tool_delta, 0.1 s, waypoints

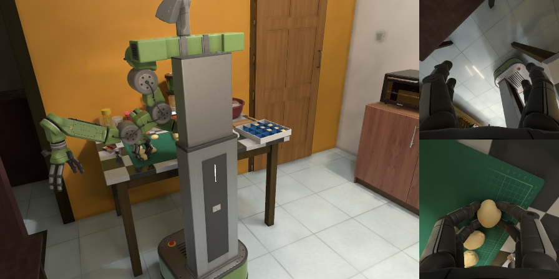R -423 736 1534, 0 100 0, -69 0 -72, 26, tips 19 -22 146, 18 20 146, -18 20 146, -18 -20 146. L -644 617 1091, 0 100 0, 21 0 98, 126, tips 18 74 147, 18 -74 147, -18 -74 147, -18 74 147. Base. Camera 754, -2 39 92, 100 4 0

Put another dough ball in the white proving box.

R500500470501500500483t500502500i500497499m500496499r500503499 L500500500 B500500500
